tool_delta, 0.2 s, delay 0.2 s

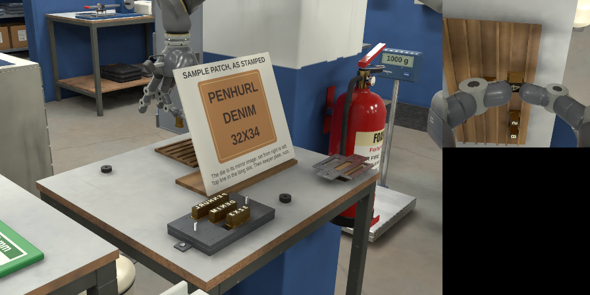R -102 356 1162, 0 100 0, -71 0 70, 6, tips 0 -17 158, 30 110 168, 0 13 161, -30 111 168. Base. Camera 446, 0 35 94, 100 -1 0

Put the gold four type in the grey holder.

R579471501497500499494t500502498i500500500m500497498r500500500 B500500500
